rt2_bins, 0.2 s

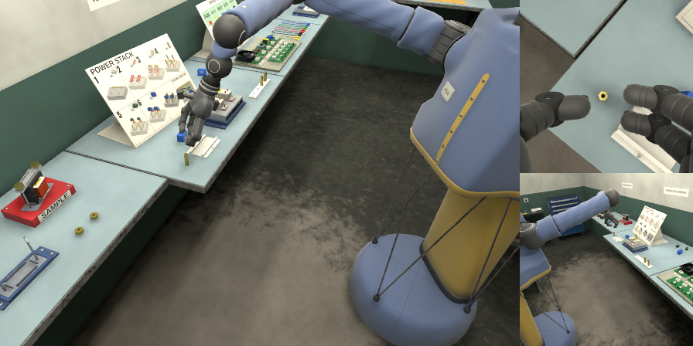R 971 -91 929, 44 4 -90, 16 -99 4, 30, tips 0 -27 158, 15 25 160, -15 26 161. Base. Camera 859 899 1579, -10 -77 -63, -99 11 3

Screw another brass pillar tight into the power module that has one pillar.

0 129 128 130 132 156 120 204 128 128 128 128 128 128 128 128 128 128 128 128
